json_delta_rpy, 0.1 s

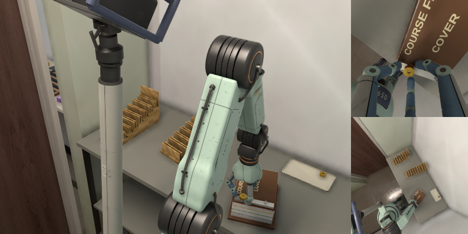R 329 21 104, 0 0 -100, 22 -98 0, 37, tips 0 -28 146, 24 9 146, -20 16 146. Base. Camera -500 -321 949, 68 51 -53, 61 -79 0

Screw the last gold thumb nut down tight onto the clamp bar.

{"arm": {"position": {"x": 0.0, "y": 0.0, "z": 3.0}, "grip": 0.28, "middle": {"middle_x": 0.2, "middle_y": -1.3, "middle_z": -0.1}}}
